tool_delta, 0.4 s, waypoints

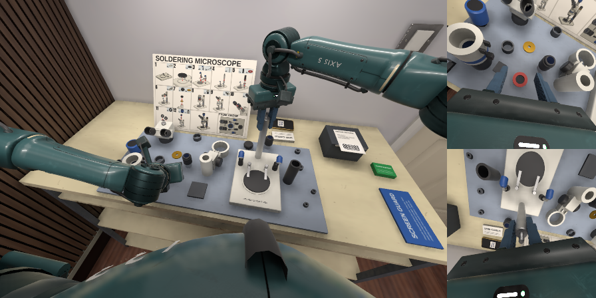R 124 317 407, 1 100 -2, -96 0 -28, 21. L -173 425 323, -12 71 70, 99 0 17, 56. Base. Head 10 46. Camera 1343, 0 72 70, 100 0 0

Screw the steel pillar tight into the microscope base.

R500500500500501574494 L500500500 B500500500 E499500
